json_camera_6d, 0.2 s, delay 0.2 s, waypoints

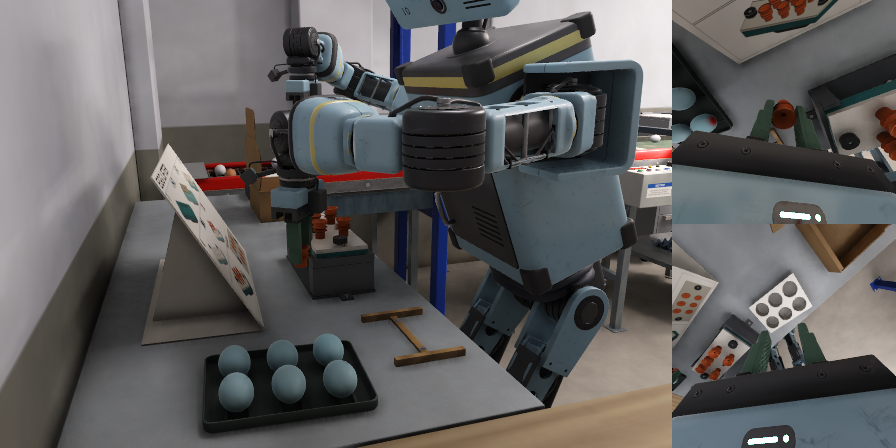R -81 -237 1363, 1 96 27, 29 -26 92, 39. L -61 50 933, 1 96 27, 37 -26 89, 28. Base. Camera 404, -2 -96 -27
{"right": {"position": [-0.081, -0.237, 1.363], "rotation": [-0.958, -0.065, 0.280, 0.287, -0.258, 0.923], "gripper": 0.039}, "left": {"position": [-0.061, 0.050, 0.933], "rotation": [-0.928, -0.089, 0.362, 0.372, -0.257, 0.892], "gripper": 0.028}, "base": [0.000, 0.000, 0.000]}

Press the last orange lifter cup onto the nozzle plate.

{"right": {"position": [-0.081, -0.238, 1.364], "rotation": [-0.958, -0.072, 0.278, 0.287, -0.259, 0.922], "gripper": 0.039}, "left": {"position": [-0.042, -0.029, 0.994], "rotation": [-0.928, -0.078, 0.364, 0.372, -0.256, 0.892], "gripper": 0.000}, "base": [0.000, 0.001, -0.001]}
